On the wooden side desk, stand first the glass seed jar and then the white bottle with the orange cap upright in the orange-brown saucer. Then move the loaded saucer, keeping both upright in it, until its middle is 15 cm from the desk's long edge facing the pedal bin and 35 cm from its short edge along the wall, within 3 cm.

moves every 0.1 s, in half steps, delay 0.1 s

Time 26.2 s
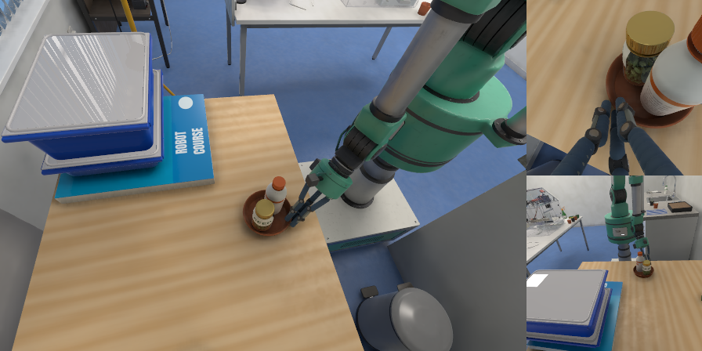C557 R533662317452579461413466537010e577476353

R511502465500494500500
R514502453500490500500
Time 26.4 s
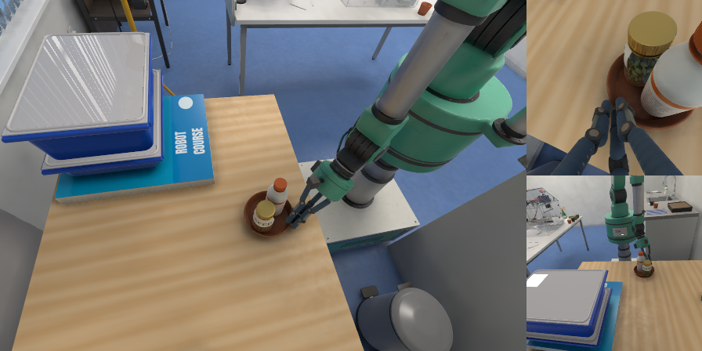C557 R534662314453579461413466537010e578476352

R516502441499486502500
R519504434499484502500
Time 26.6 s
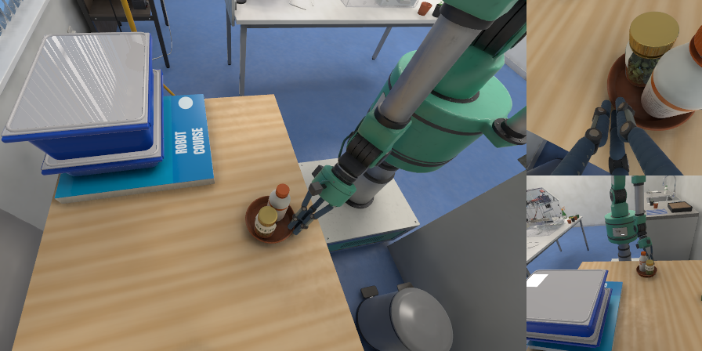C557 R535662309454579460412466534010e579476350

R519504429499484502500
R522502428499486502500
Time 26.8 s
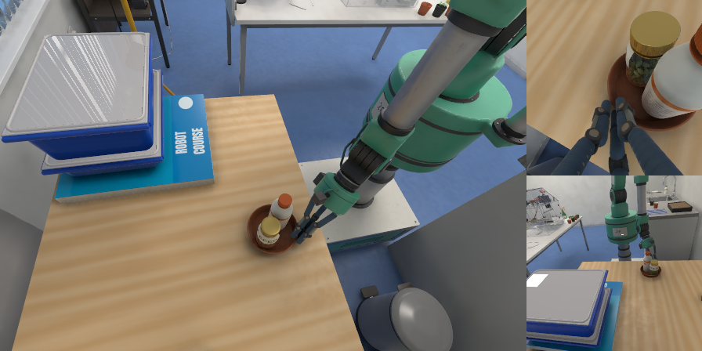C557 R537662303456579457411466530010e581477347

R522504428499486502500
R521504426500486500500
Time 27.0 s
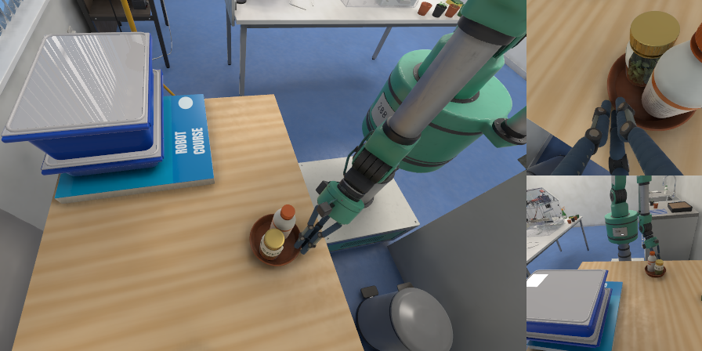C557 R539662296458579456410466526010e583477343

R520504427500486500500
R520504427499486502500
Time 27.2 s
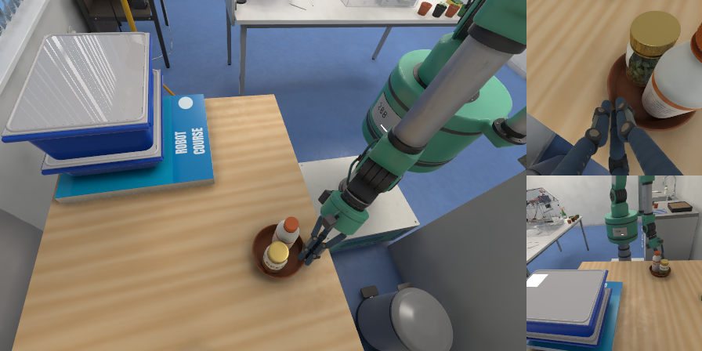C557 R541662288460579454409466523010e585478340

R522504428499486502500
R520504427499486502500
